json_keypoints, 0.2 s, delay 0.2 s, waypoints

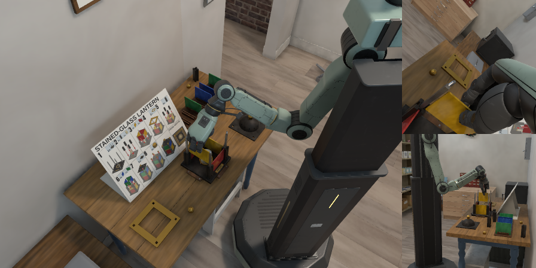R 72 496 184, 3 16 -99, -78 62 8, 0, tips 20 48 148, 31 64 150, 9 64 150, -13 52 68. Base. Camera -712 537 1285, 61 -4 -79, -5 -100 1
{"arm": {"points": [68.0, 476.9, 302.0, 79.4, 490.2, 182.8, 63.8, 502.7, 184.4], "thumb": [19.9, 47.6, 148.2], "index": [30.8, 64.3, 150.0], "middle": [8.9, 64.3, 149.6], "ring": [-13.3, 51.9, 67.9]}, "base": [0.0, 0.0, 0.000]}

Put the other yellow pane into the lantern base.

{"arm": {"points": [65.1, 478.8, 294.0, 76.6, 492.3, 174.9, 60.6, 505.1, 176.5], "thumb": [21.6, 65.4, 141.5], "index": [28.9, 56.2, 146.5], "middle": [7.7, 55.6, 145.5], "ring": [-13.3, 51.0, 68.2]}, "base": [0.0, 0.0, 0.001]}
